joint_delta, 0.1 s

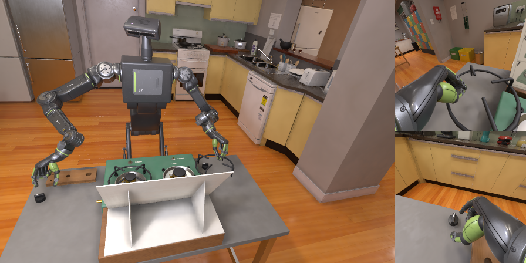R joints 35 61 -57 99 16 -84 145, 501 -462 65, 51 -5 -86, -6 -100 2, 35, tips 15 13 124, 15 81 125, 6 43 74, -10 40 66, -21 39 60. L joints 15 36 -18 118 -5 -81 86, 531 315 154, 52 -11 -85, -57 -78 -25, 0, tips 16 -46 122, 24 -50 125, 5 -44 121, -11 -44 56, -22 -42 50. Torso joints 425. Camera 1334 -94 799, -82 28 -50, 26 96 11

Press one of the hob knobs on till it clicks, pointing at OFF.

R497500507459517525502502t500499500i500501500m500500500r500500500l500500500 L528437438523430430515500t504469482i493520490m499509494r500500499l500500500
